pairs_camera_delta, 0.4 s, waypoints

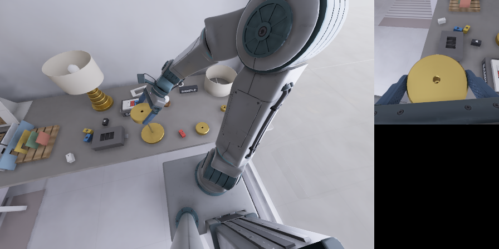R -200 -54 556, -66 62 41, -43 -77 47, 103. Base. Head -12 59. Camera 657, 0 -52 -85

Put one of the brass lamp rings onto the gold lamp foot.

position x=+0 y=+61 z=+100 rotation rx=+0.2 ry=+0.1 rz=+0.0 grip=-10 | base forward=+0 left=+0 turn_left=+0.0 | head pan=-0.1 tilt=-0.2
